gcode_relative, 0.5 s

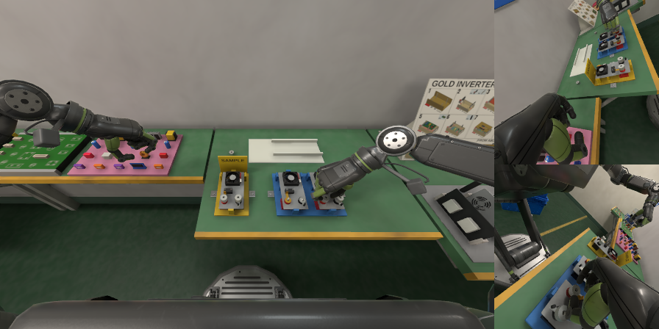R 340 -235 48, 0 0 -100, -20 98 0, 13, tips 18 27 107, 18 66 108, 6 44 67, -10 41 60, -22 40 54. L 420 302 149, 0 0 -100, -57 82 0, 15, tips 17 -26 106, 17 -68 108, 6 -44 74, -10 -40 66, -21 -39 60. Base. Head 0 50. Camera 98 0 495, 64 0 -77, 0 -100 0

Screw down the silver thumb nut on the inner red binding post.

T1 G91 G1 X-1.6 Y2.2 Z0.1 A-0.1 B0.3 C63.2 S13.1
T1 M100 (middle) 0.0 -1.1 5.4
T1 M100 (ring) 0.1 0.2 1.0
T1 M100 (little) -0.7 0.3 0.9
T2 G91 G1 X0.9 Y0.2 Z-0.4 A0.0 B0.0 C0.0 S15.1
